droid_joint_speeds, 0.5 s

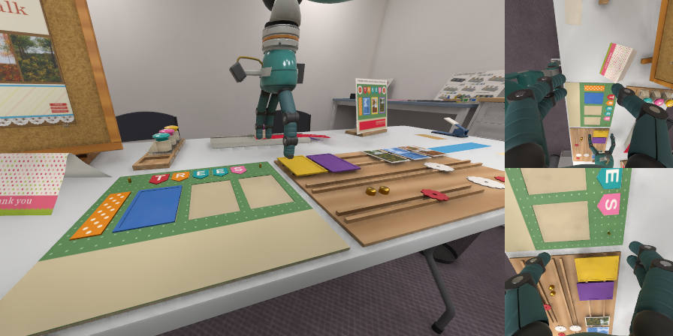R joints 112 64 -80 108 95 -83 68, 494 -148 843, 0 1 -100, 100 0 0, 116, tips 0 -67 145, 12 66 146, -12 66 147. L joints 154 97 -99 118 -60 100 52, 399 294 1045, 1 0 -100, 100 0 1, 67, tips 0 43 146, 12 -41 146, -12 -41 146. Torso joints 372. Base. Head -14 24. Camera 183 -23 929, 89 -23 -41, -25 -97 0

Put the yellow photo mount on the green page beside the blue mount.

[-0.18, 0.25, -0.07, -0.09, -0.06, 0.16, -0.37, 0.08, 0.000, 0.000, 0.000, 0.000, 0.000, 0.000, 0.000, 0.000, 0.000, 0.00, 0.00, 0.00, 0.00, 0.00, 0.00, 0.00, 0.46, 0.000, 0.000, 0.000, 0.000, 0.000, 0.000, 0.000, 0.000, 0.000, 0.000, 0.000, 0.000, 0.000, 0.00, 0.00]
